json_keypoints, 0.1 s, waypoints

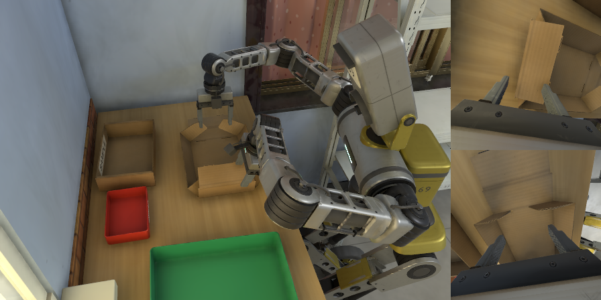R 470 -284 102, 1 14 -99, -99 -15 -3, 89. L 392 -54 96, 28 -14 -95, 15 -97 18, 68. Base. Camera 453 740 940, -1 -73 -69, -100 2 -1
{"right": {"points": [469.3, -300.9, 220.6, 523.6, -275.9, 103.2, 416.4, -292.7, 100.3]}, "left": {"points": [358.3, -37.2, 210.0, 398.0, -96.8, 104.0, 385.1, -10.8, 87.8]}, "base": [0.0, 0.0, 0.000]}

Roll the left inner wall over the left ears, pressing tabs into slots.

{"right": {"points": [476.9, -314.3, 224.8, 539.9, -300.9, 105.4, 414.8, -319.6, 104.3]}, "left": {"points": [358.6, -35.4, 206.7, 398.1, -94.2, 100.3, 385.1, -8.5, 84.6]}, "base": [0.0, -0.1, 0.000]}
